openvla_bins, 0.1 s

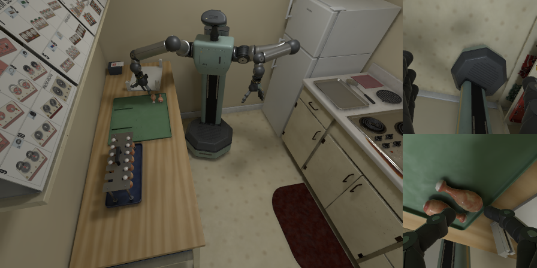R -429 -339 1652, 11 52 85, -75 -51 41, 33, tips 0 -26 145, 23 103 129, 0 25 146, -23 103 129. L 379 -261 1568, -1 67 74, -94 24 -23, 126, tips 0 76 145, 23 -74 147, 0 -74 147, -23 -74 147. Base. Camera 1106, 1 -68 -74

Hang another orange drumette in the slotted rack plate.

134 132 129 130 112 108 68 128 128 128 128 128 128 128 128 128 128 128 128 128 128 128 128 128 128 255 128 128 128 128 128 128 128 128 128 128 128 128 128 128 128
